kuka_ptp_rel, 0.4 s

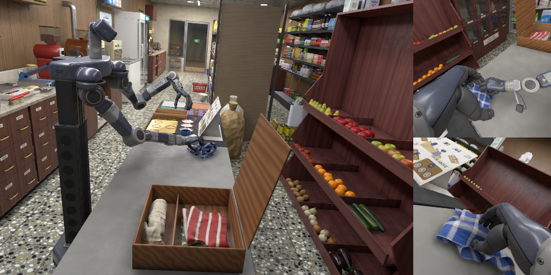R joints -31 44 -43 32 -78 -20 114, 593 256 50, 53 36 -77, 63 43 64, 40, tips 15 19 124, 21 73 125, 4 73 125, -12 74 121, -27 86 110. L joints 70 58 -46 90 89 -94 -10, 466 321 293, -10 -42 -90, -91 41 -9, 70, tips 14 -4 124, 21 -89 126, 4 -89 126, -12 -90 122, -28 -91 108. Torso joints 630. Base. Camera 590 -1517 745, 3 94 -33, 100 0 8

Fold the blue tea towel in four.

R: GRIP(26.1)
R: SET_thumb({thumb_x 0.1, thumb_y 4.6, thumb_z 0.1})
R: SET_index({index_x 0.0, index_y -6.4, index_z 0.0})
R: SET_middle({middle_x 0.0, middle_y -6.2, middle_z 0.1})
R: SET_ring({ring_x 0.0, ring_y -6.4, ring_z 0.0})
